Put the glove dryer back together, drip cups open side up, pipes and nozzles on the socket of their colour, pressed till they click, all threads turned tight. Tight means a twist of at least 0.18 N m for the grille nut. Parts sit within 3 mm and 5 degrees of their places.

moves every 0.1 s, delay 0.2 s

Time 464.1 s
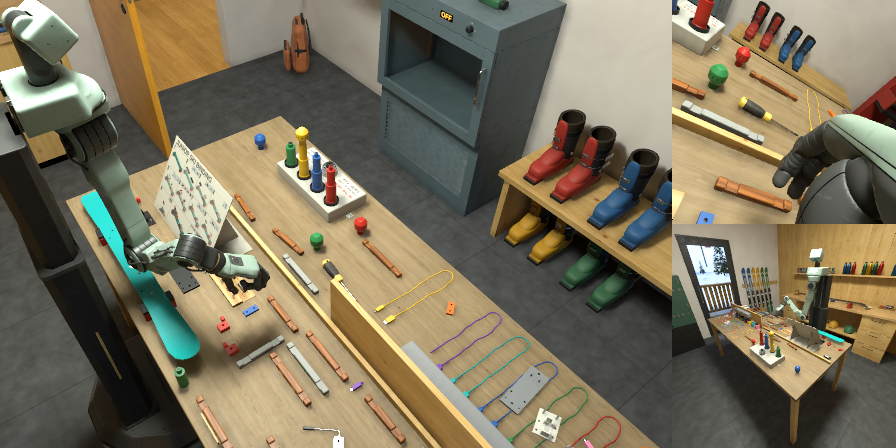C545 R426827503501600501596499529046t519524649i531589650m508589650r487549580e348821536

R469508458499510501500
R468508459499509501500
R468509459499509501500
R468510458499508501500
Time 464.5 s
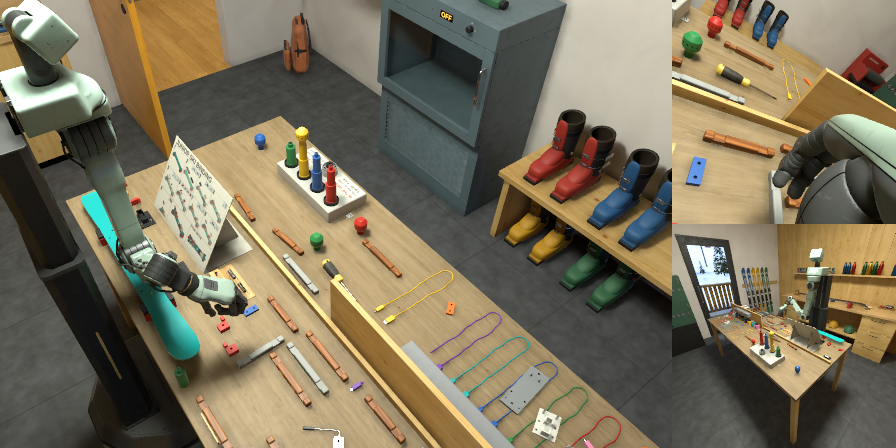C545 R410831482501600501599499512046t519524649i531589650m508589650r487549580e344822534

R468510459499508501500
R467511459499508501500
R468512460499507501500
R471514464499506501500
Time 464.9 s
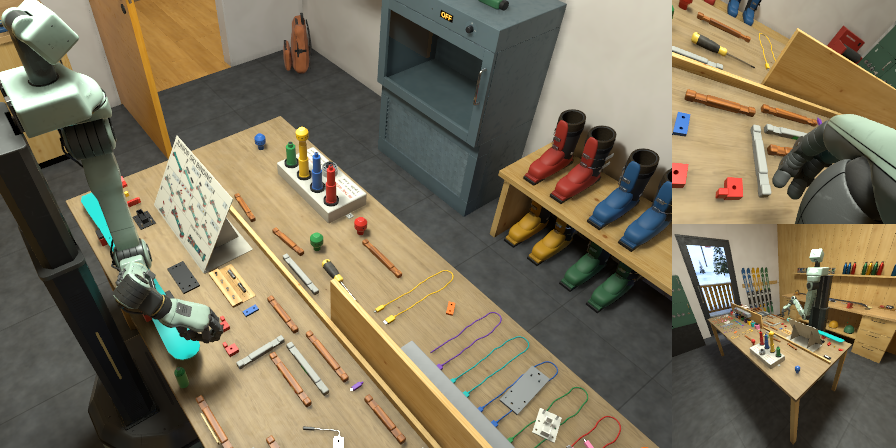C545 R397835466501600501600499501046t519524649i531589650m508589650r487549580e341821530

R481518476499504501500
R491519488499502501500
R498512495499501500500
R500504499
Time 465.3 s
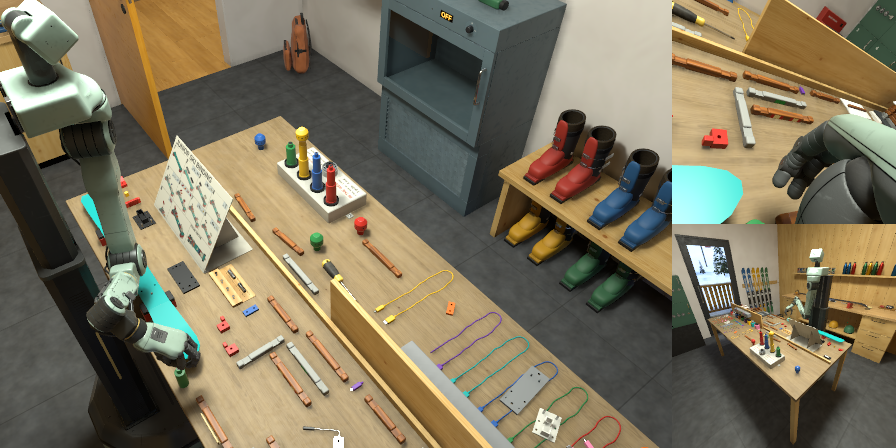C545 R386842454500600501600500493046t519524649i531589650m508589650r487549580e339820527

hold
hold
R499505501
R499512502t500502500i500499500m500499500
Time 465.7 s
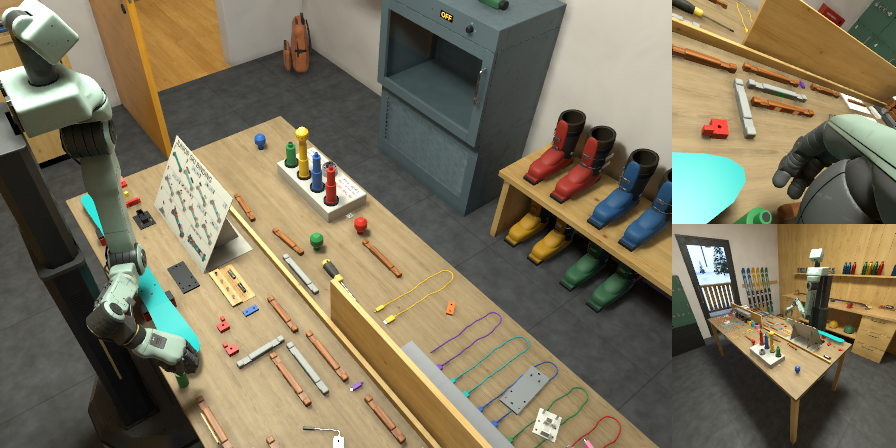C545 R386844453501600500600499493046t519524649i531589650m508589650r487549580e339821528

R499519502t500505500i500496500m500495500
R499523501
R500521500t500504500i500496500m500495500
R500516500t500503500i500496500m500495500
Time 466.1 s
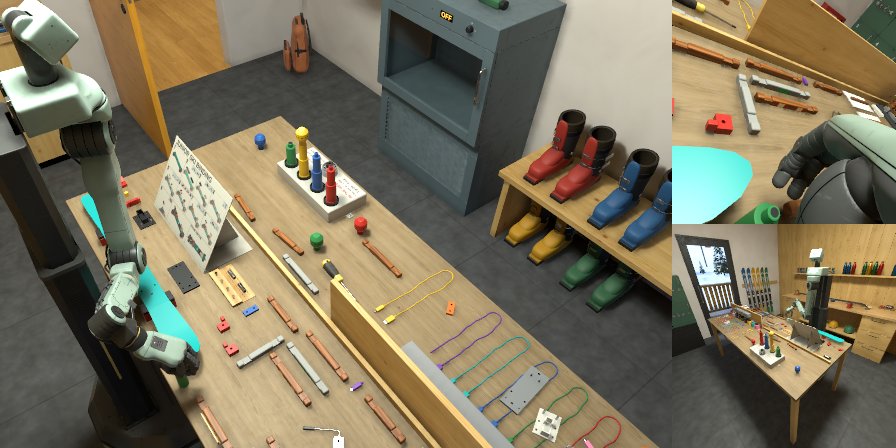C545 R386850454500600500600500493040t520527649i531586650m508586650r487549580e338821531

R500509501t500503500i500496500m500495500
Rt500504500i500496500m500495500
Rt500504500i500496500m500495500
Rt500504500i500496500m500495500
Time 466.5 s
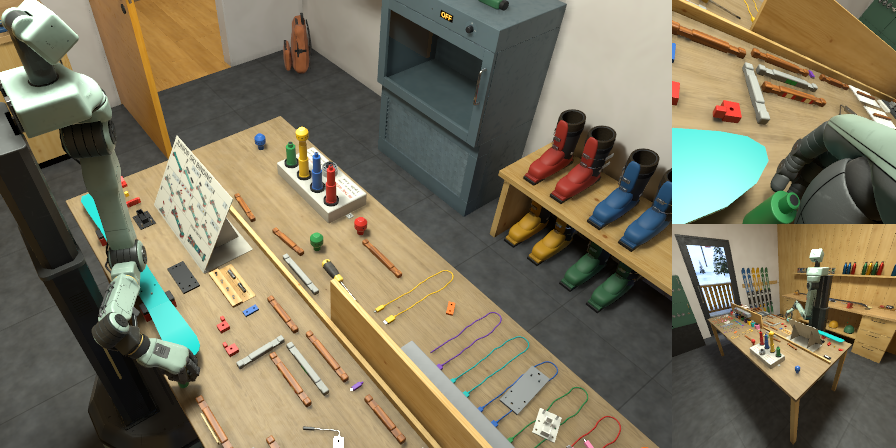C545 R386856454500600500600500493031t520530649i531582650m508580650r487549580e338822532

Rt500504500i500496500m500495500
Rt500499500i500496500m500501500
Ri500496500m500501500
Rt500506499i500499500m500497499r500500499
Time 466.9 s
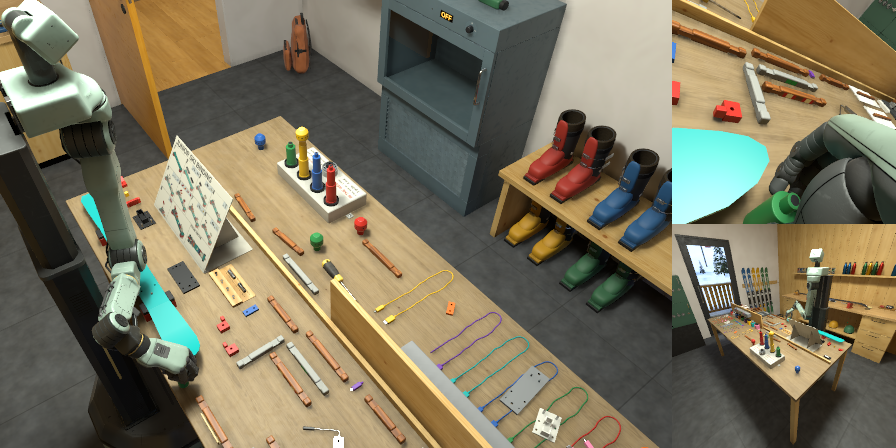C545 R386856454501600500600499493024t520533649i531577650m508576650r487549580e338822532

Rt501511498i499499499m500494498r500500496
Rt501509498i499500499m500496499
Ri499498499m500496499r500500496
Rt500508498i500496499m500495498r500500497
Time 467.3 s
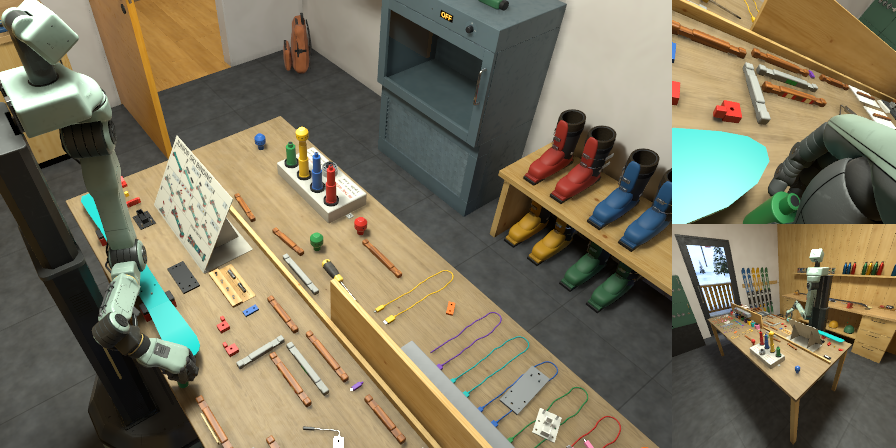C545 R386856454501600500600499493023t520534649i531577650m508575650r487549577e338822532

R500498500t500509498r500500497
R502489501r500500497
R506478503i499496499r500501497
R517470508500498500500r500501497
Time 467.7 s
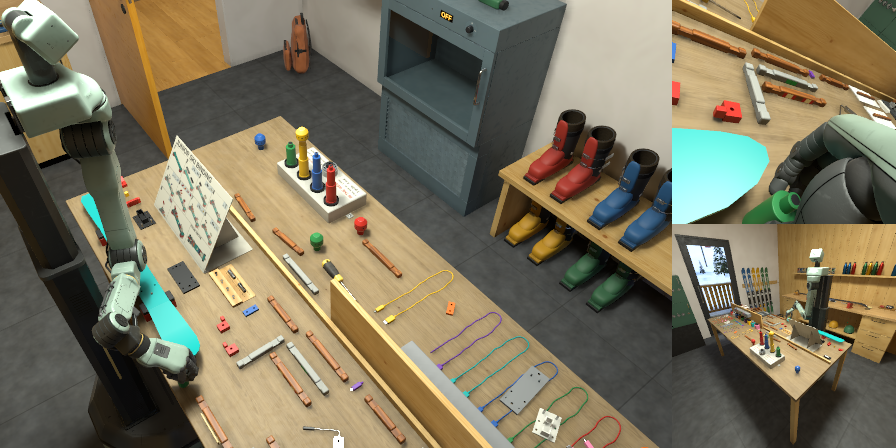C545 R386854454501600500600499493022t520534649i531577650m509575650r487549573e338821532

R528467514501496500500
R536467517501495500500t500510498m499494498r500501497
R539469519500494500500t500511497i499495499
R541472522500493500500t500512497m499493498r499501498
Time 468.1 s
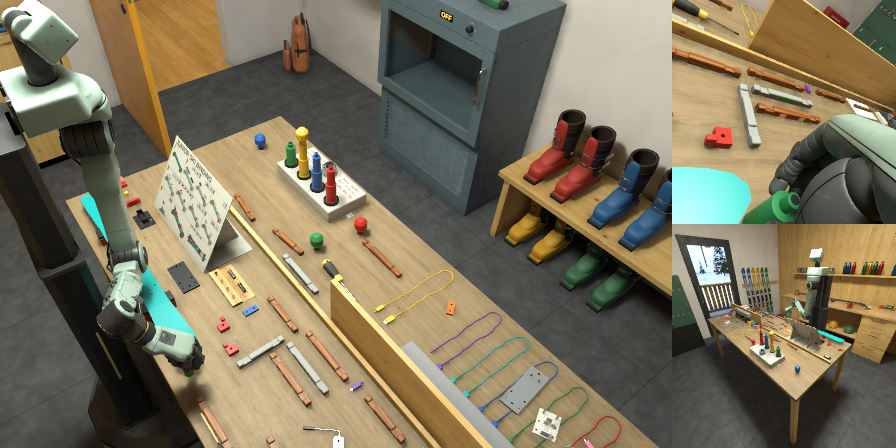C545 R395842458500600500600500497022t520534649i531577650m508575650r487550570e342820528

R541476524501493500500r499501499
R542480526501492499500i500494498
R542483528500492499500
R542485530500491499500
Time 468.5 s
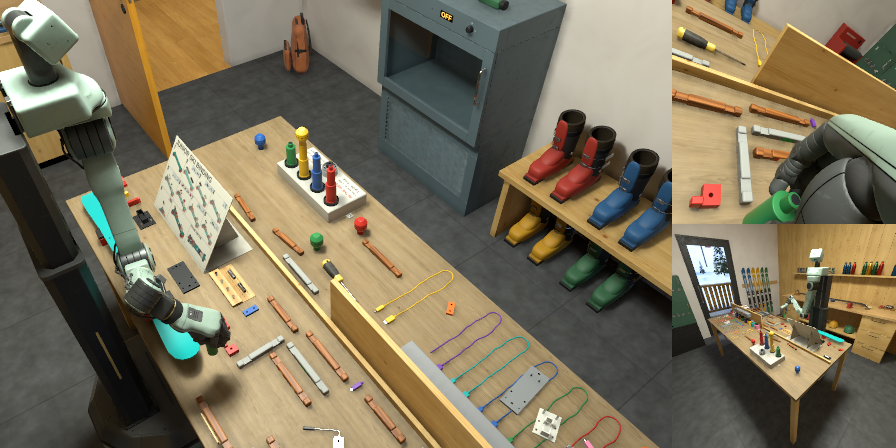C545 R414830468499600500600501507022t520535648i530577650m508575650r486551567e350819524

R542487532501491499500
R543489532501491499500
R542492533501490499500
R541493534500490499500
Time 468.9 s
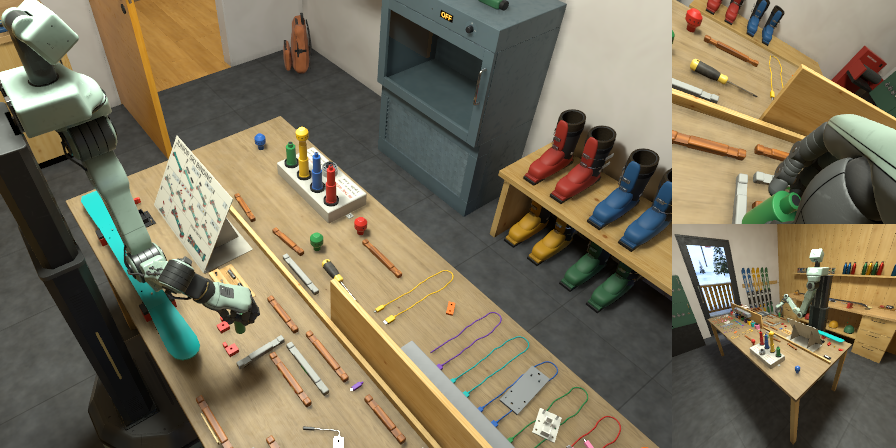C545 R433824482500600500598500521022t520535649i531576649m508575650r486551567e360816523

R541493534500490499500
R540493536501490499500
R537492538501490499500
R534491540500490499500
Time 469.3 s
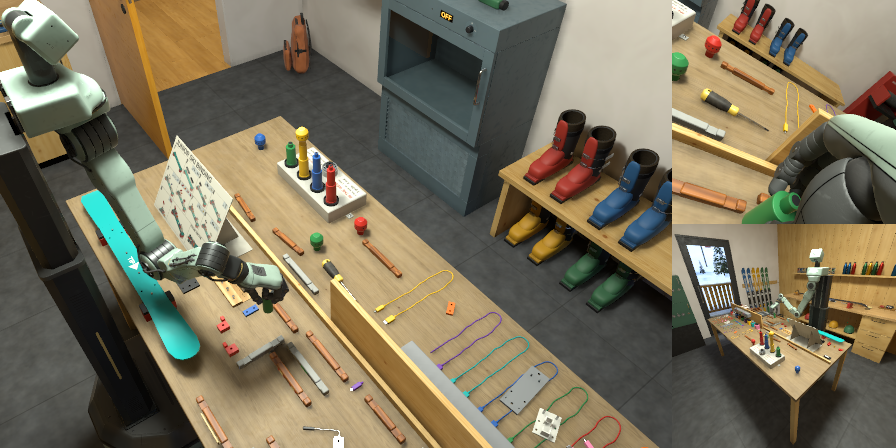C545 R452820497500600499593500536022t520535649i531576649m508575650r486551567e371813524

R532491542500490499500
R528490544501490500500
R525488546501490500500
R522487547500490499500
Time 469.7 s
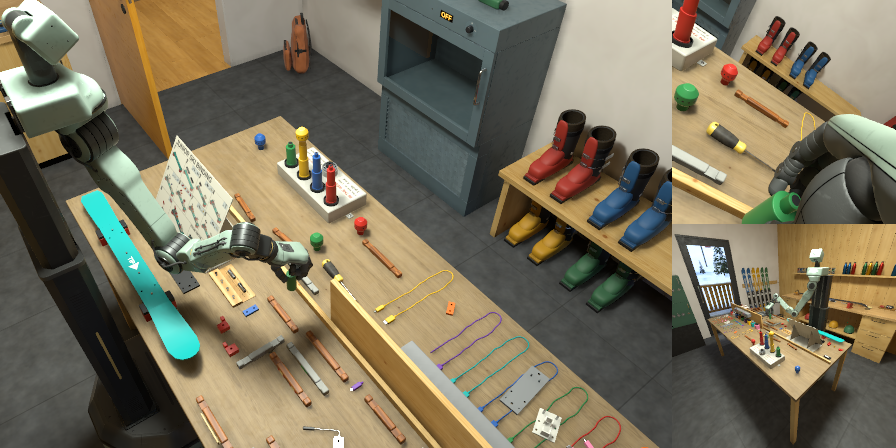C545 R467816515500600500586500550022t520535649i531576649m508575650r486551567e382808528

R519486548500490499500
R516485549501490499500
R514485549501491499500t499510497i499496499m500494497
R512484550501491500500t499511497i499495499
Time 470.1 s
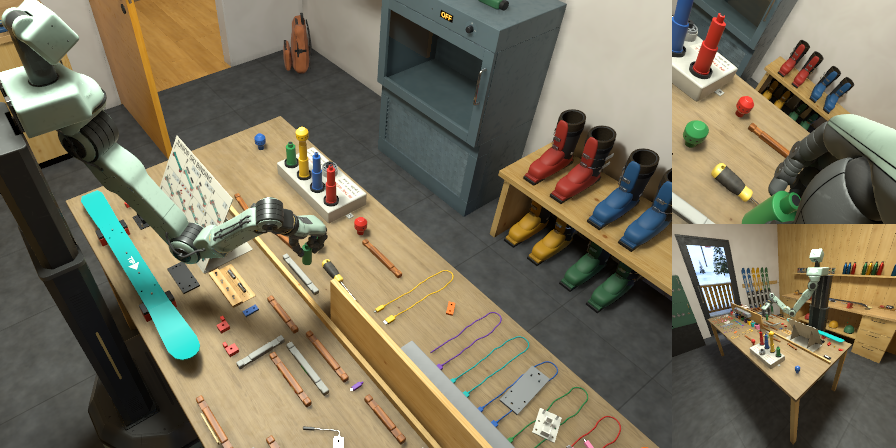C545 R476810537500600499577501563022t520535649i531576649m508575650r486551567e392804534

R510484551501491500500t499510497i499496499
R508484550500492499500t500512498i499495499
R506484550500492500500t500512497
R504483551501491500500
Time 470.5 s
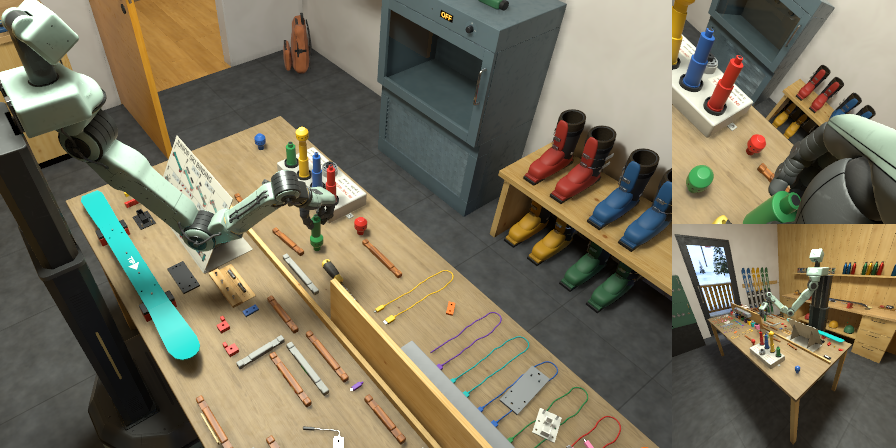C545 R482803559500600500568500573022t519534648i531576650m508575650r486551567e400799543

R503482551501492499500
R502483552501492500500
R500483552501492500500
R499483551501492499500
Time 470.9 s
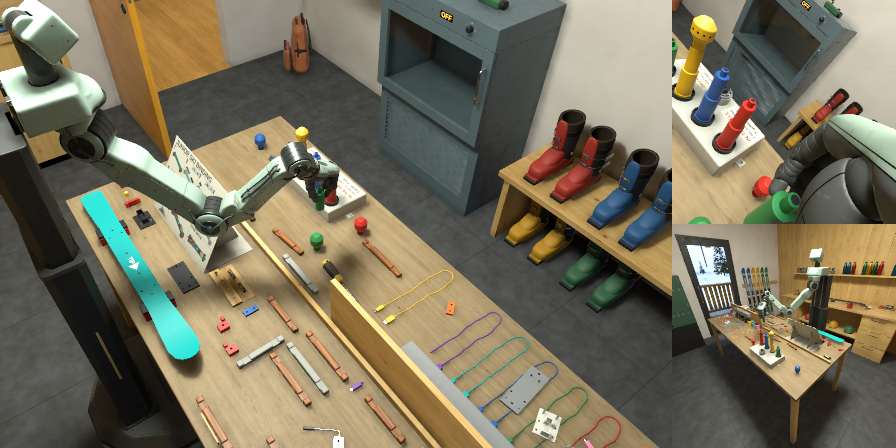C545 R484795585500600500556500583022t519535649i531576650m508575650r486551567e406793554

R499484551500492499500
R498485552500491500500
R496485552501491500500
R494485551501492500500
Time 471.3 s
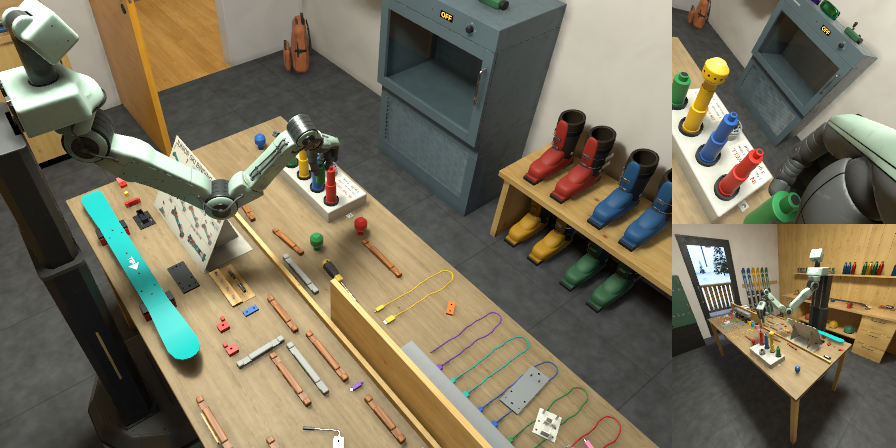C545 R484789606500600499547501588022t519535649i531576650m508575650r486551567e411786566

R492486551501492500500
R489487551501491499500
R487488551500491499500
R485490551500491500500
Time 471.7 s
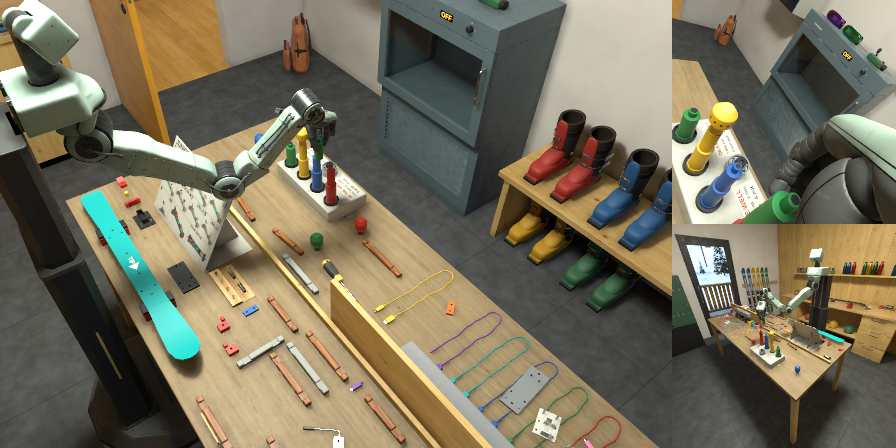C545 R481782629500600500534500594022t519535649i531576650m508575650r486551567e413779579

R482492550501491500500
R478493548501491500500
R474495546501491500500
R472501545501491500500
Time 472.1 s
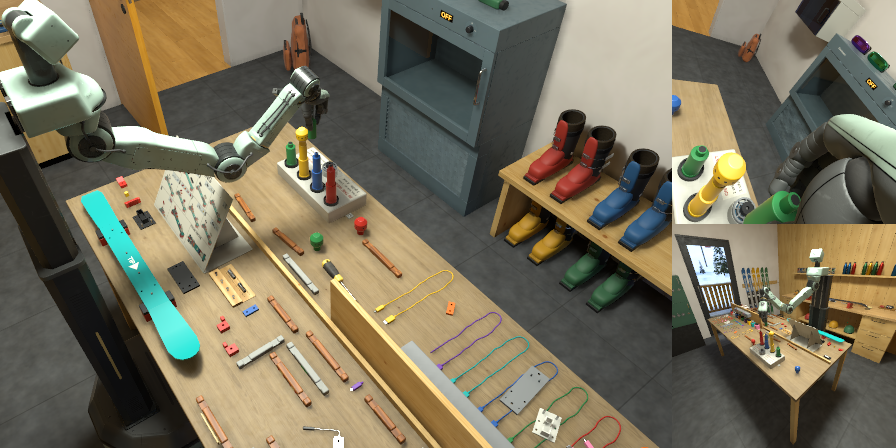C545 R474778652500600500521500598022t519535649i531576650m508575650r486551567e412773592

R471507544501491500500
R473517541501491500500
R476527537500492500500
R481538529500494500500
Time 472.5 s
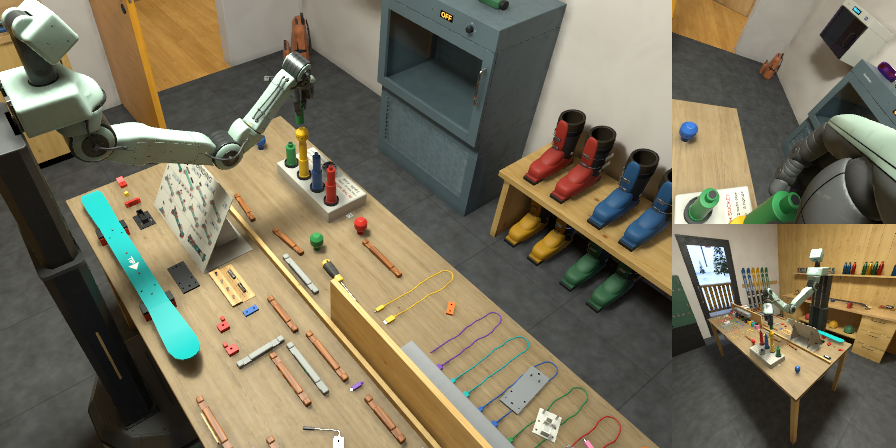C545 R462780672500600500506500600022t519535648i531576650m508575650r486551567e406772602

R485545521501496500500
R490550513501498500500
R495549506501499499500
R498541502
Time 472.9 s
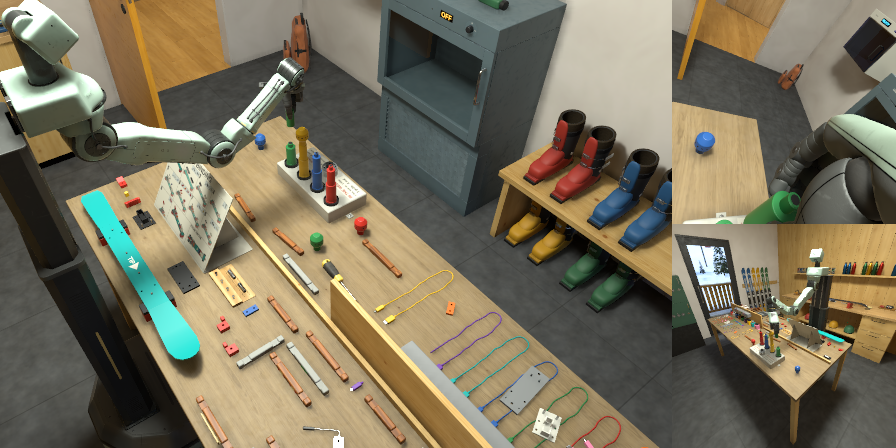C545 R454798685500600500498500600022t519535648i531576650m508575650r486551567e399778605

R500529500
R500515500
R500504499500500500500
R500500499
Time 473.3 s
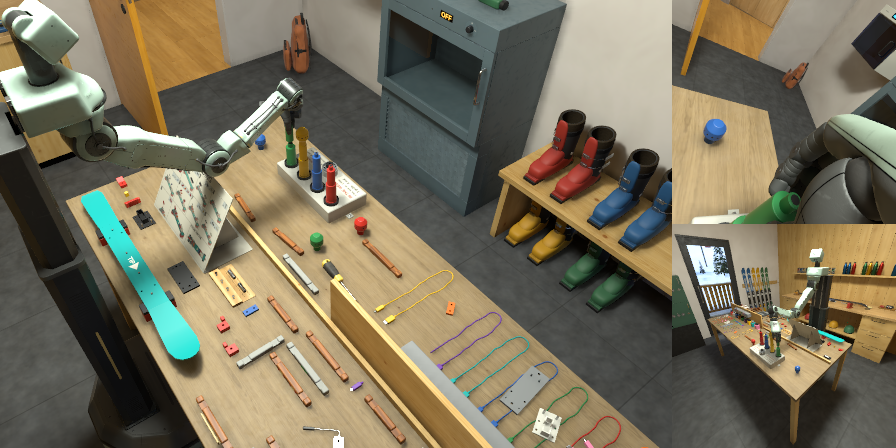C545 R453814686500600500497500600022t519535648i531576650m508575650r486551567e396783603

hold
hold
R501500501t502522493i498489496m500488495r501500501
R501501502t504536486i497482494m499482492
R500503501t505541482i497480492m499479490r500500501
